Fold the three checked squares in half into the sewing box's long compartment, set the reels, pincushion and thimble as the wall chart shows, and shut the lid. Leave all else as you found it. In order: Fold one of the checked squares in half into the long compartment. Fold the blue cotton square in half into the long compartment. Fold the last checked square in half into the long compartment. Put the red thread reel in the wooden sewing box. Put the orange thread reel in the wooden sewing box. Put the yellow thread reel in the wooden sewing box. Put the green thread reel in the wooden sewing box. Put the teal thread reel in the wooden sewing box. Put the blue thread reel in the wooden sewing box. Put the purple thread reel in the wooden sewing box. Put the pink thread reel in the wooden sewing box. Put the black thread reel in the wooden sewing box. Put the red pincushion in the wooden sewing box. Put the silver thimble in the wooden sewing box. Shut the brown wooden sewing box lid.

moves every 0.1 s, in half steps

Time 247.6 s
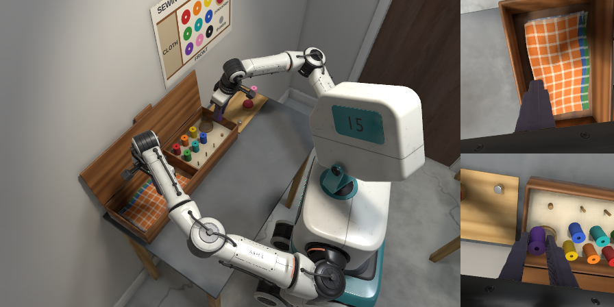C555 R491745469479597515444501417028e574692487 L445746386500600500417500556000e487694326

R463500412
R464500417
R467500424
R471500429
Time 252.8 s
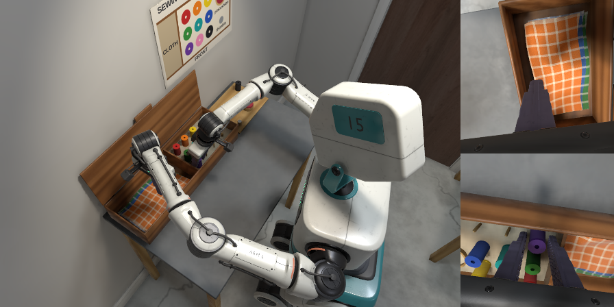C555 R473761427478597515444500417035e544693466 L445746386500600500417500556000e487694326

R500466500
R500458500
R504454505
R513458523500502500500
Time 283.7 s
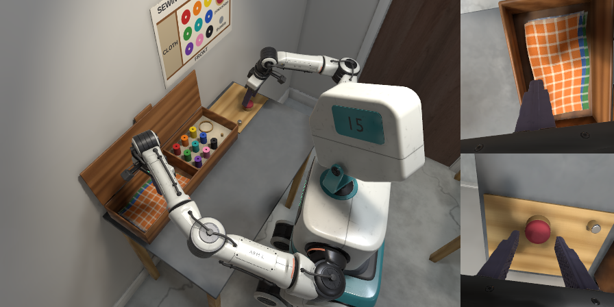C555 R524762509479597515444500417060e613709494 L445746386500600500417500556000e487694326

R500510500
R500516500
R500520500
R500522500
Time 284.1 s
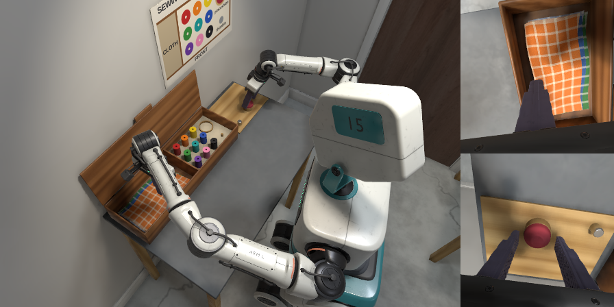C555 R524765509479597515444500417060e613709494 L445746386500600500417500556000e487694326

R500522500
R499518502
R499514502
R500512500
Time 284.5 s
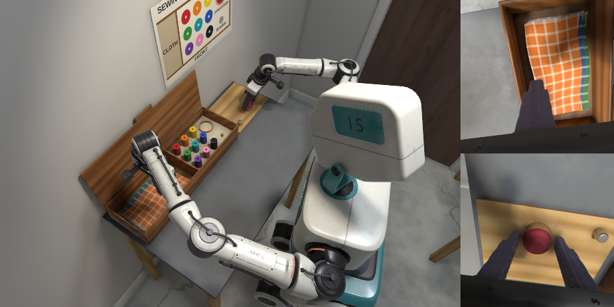C555 R524769509479597515444500417060e613710494 L445746386500600500417500556000e487694326

R500510500
hold
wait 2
R500500500500500500496
hold
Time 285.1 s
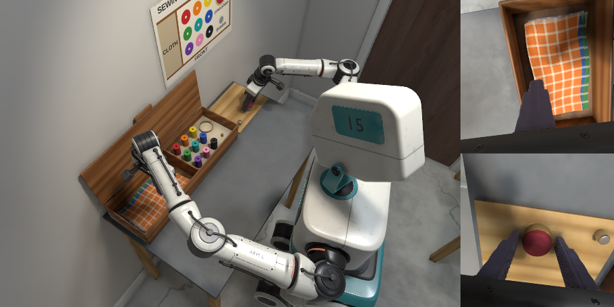C555 R524771509479597515444500417060e613710494 L445746386500600500417500556000e487694326

hold
R500500500500500500496
hold
R500500500500500500496
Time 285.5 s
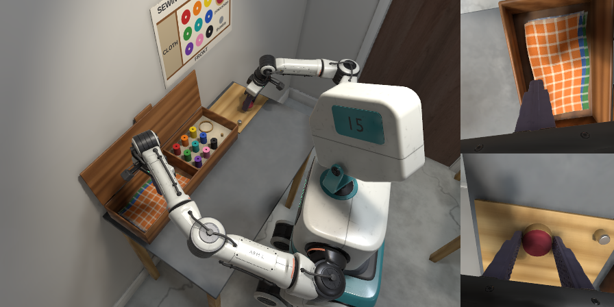C555 R524771509479597515444500417052e613710494 L445746386500600500417500556000e487694326

hold
R500500500500500500496
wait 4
R500494500
R500486500
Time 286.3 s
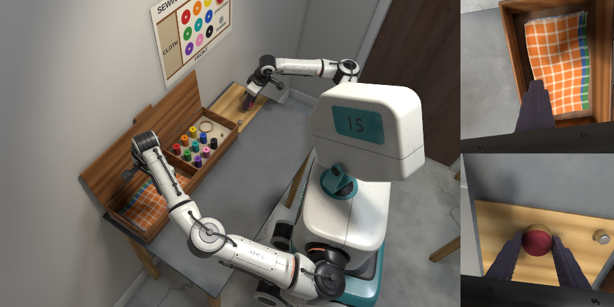C555 R524770509479597515444500417049e613710494 L445746386500600500417500556000e487694326

R498476499
R498468499
R500460500
R500452500
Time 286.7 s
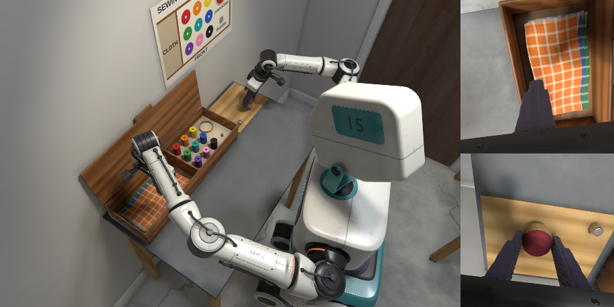C555 R524763509479597515444500417049e613709494 L445746386500600500417500556000e487694326

R495442497
R490438490e478474500
R473442479
R456452465
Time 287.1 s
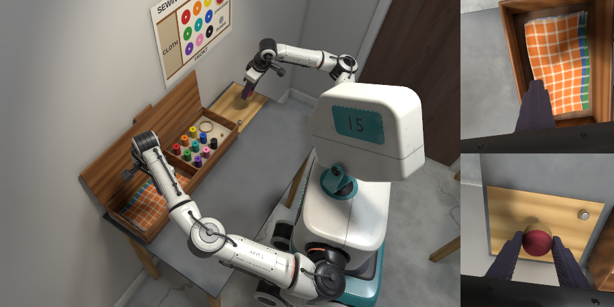C555 R522752508478597515444500417049e608704495 L445746386500600500417500556000e487694326

R441472455
R431488448
R431498445
R431500445
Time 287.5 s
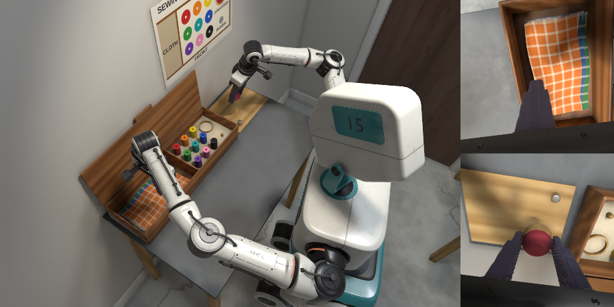C555 R507746496479597515444501417049e593698493 L445746386500600500417500556000e487694326

R431500448499500502500
R434500448
R439500451
R443500456e447484478
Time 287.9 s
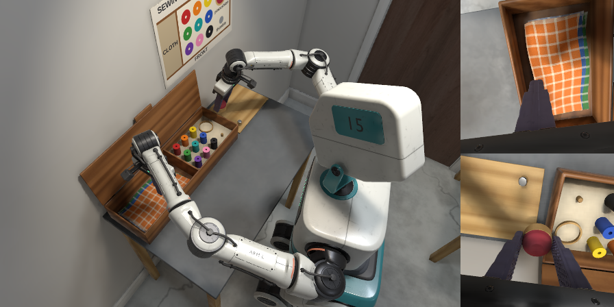C555 R492746484479597515444501417049e578695490 L445746386500600500417500556000e487694326

R445500460e446484476
R451500462
R458508466
R466516475
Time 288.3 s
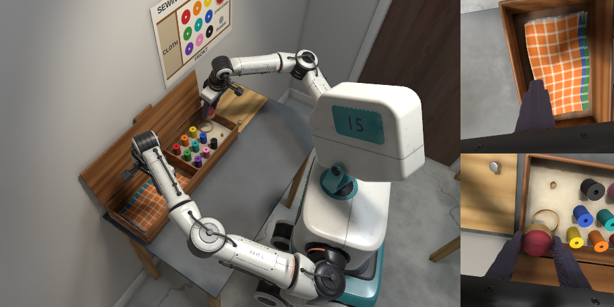C555 R481747476479597515444500417049e567693484 L445746386500600500417500556000e487694326

R480528486
R493536495
R498536499
R500532500
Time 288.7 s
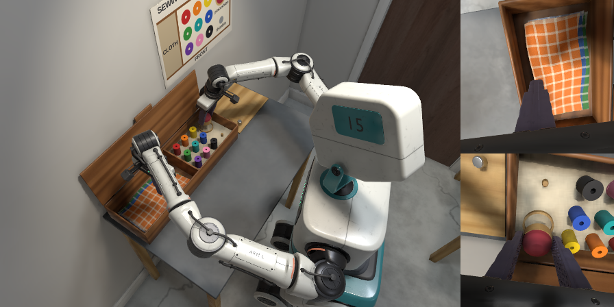C555 R478754474479597515444500417049e565695484 L445746386500600500417500556000e487694326

R500526500
R502520501
R500514500
R500510500
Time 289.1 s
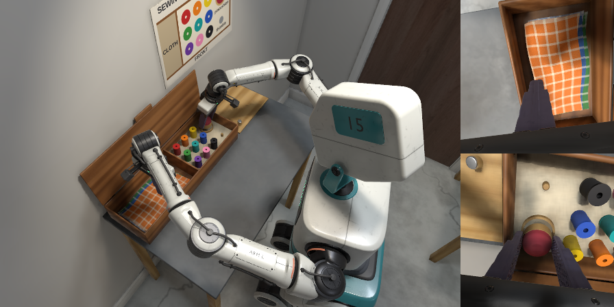C555 R478759474479597515444500417049e565698484 L445746386500600500417500556000e487694326

R500506500
hold
hold
hold
R500502500
